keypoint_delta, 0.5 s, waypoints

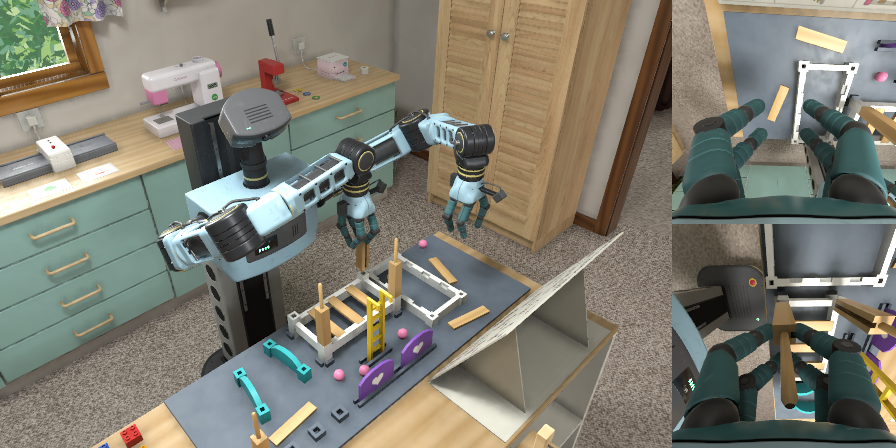R 20 738 1004, 0 100 -1, 66 0 -76, 15, tips 19 -15 130, 19 15 131, -19 7 131, -19 -3 131. L 278 721 1026, 0 100 0, -73 0 -68, 39, tips 19 28 131, 19 -27 131, -19 -27 131, -19 27 131. Base. Camera 923, -2 57 82, 100 4 0

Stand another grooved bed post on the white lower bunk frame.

R497510504516501484496500506t500519491i500470483m500472481r500529479 Lt500500499i500499500m500499500r500500500 B500500500
